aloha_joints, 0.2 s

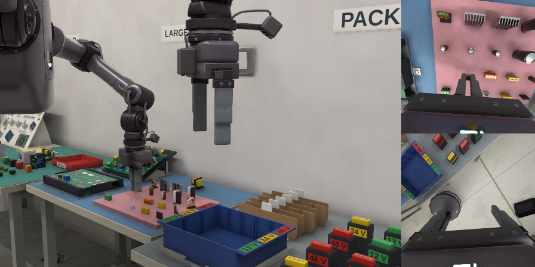R joints -4 126 0 114 -70 31 120, 389 -424 322, 0 0 -100, 0 -100 0, 110. L joints 72 66 -106 116 -63 -20 -11, 344 274 39, 0 0 -100, 55 -84 0, 9. Torso joints 807. Base. Camera 230 -999 409, 24 96 -16, 97 -24 0
[1.252, 1.157, -1.845, 2.019, -1.095, -0.354, -0.199, 0.08, -0.061, 2.202, -0.008, 1.985, -1.213, 0.537, 2.102, 1.00, 0.807, 0.000, 0.000, 0.000]

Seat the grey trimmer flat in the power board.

[1.273, 1.173, -1.828, 2.046, -1.133, -0.340, -0.179, 0.06, -0.062, 2.203, -0.008, 1.984, -1.213, 0.538, 2.102, 1.00, 0.807, 0.000, 0.000, 0.000]
